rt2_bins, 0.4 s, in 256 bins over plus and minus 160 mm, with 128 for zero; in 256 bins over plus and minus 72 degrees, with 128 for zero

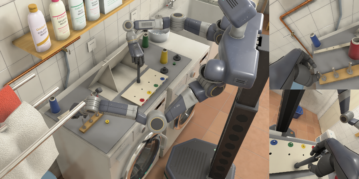R 535 -55 183, -1 1 -100, -75 67 1, 21, tips 15 29 124, 23 65 126, 6 65 125, -10 40 66, -21 39 60. L 677 404 133, 4 -21 -98, -100 4 -5, 8, tips 15 -30 124, 15 -63 126, 6 -44 74, -10 -41 66, -21 -39 60. Base. Camera 68 1162 1229, 27 -66 -70, -93 -38 0

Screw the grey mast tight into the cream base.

0 128 129 129 129 128 147 197 128 128 128 128 128 128 128 128 128 128 128 128 128 128 128 128 128 128 128 128 128 234 128 128 128 128 128 128 128 128 128 128 128 128 128 128 128 128 128 128
